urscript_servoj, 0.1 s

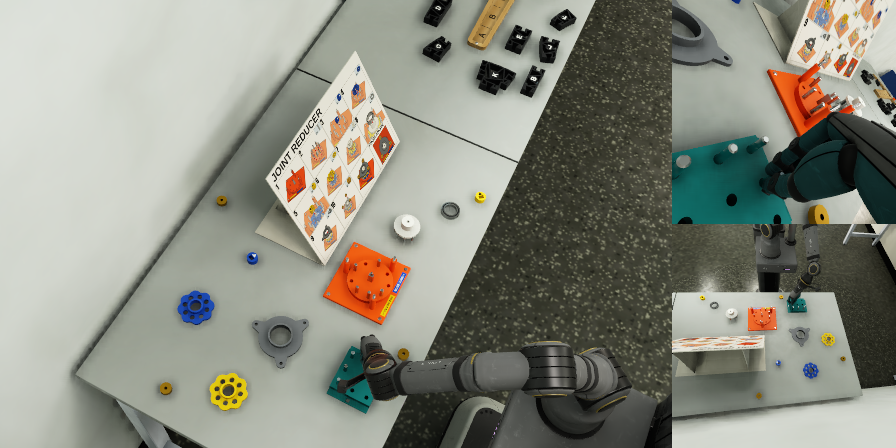R joints -50 34 -25 101 -31 51 109, 487 119 39, 0 0 -100, 50 -87 1, 0, tips 12 32 106, 18 46 107, 3 45 106. Torso joints 534. Base. Camera 342 688 1598, 20 -47 -86, -89 -46 4
servoj([-0.8749, 0.5860, -0.4407, 1.7711, -0.5416, 0.8899, 1.9081])
rq_move(254)
set_thumb([0.012, 0.032, 0.106])
set_index([0.018, 0.046, 0.107])
set_middle([0.003, 0.045, 0.106])
set_torso([0.534])
set_base([0.000, 0.000, 0.0000])

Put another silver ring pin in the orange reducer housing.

servoj([-0.8774, 0.5705, -0.4412, 1.7686, -0.5412, 0.9060, 1.8995])
rq_move(255)
set_thumb([0.013, 0.037, 0.103])
set_index([0.018, 0.045, 0.105])
set_middle([0.004, 0.046, 0.105])
set_base([0.000, 0.000, 0.0004])
